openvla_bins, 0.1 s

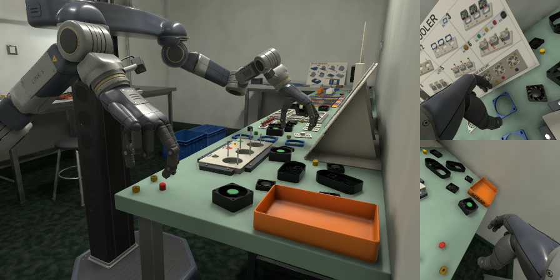R -108 43 518, -1 97 26, 88 13 -45, 71, tips 15 4 124, 24 90 125, 6 90 125, -10 40 66, -22 39 60. L 290 -49 975, -1 97 26, -93 -10 36, 71, tips 15 -4 124, 24 -90 126, 6 -90 125, -10 -40 66, -22 -39 60. Base. Camera 267, 0 -97 -26

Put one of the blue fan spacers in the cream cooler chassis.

128 128 128 128 128 128 189 128 128 128 128 128 128 128 128 128 128 128 128 128 128 128 128 129 128 128 128 128 189 128 128 128 128 128 128 128 128 128 128 128 128 128 128 128 128 128 128
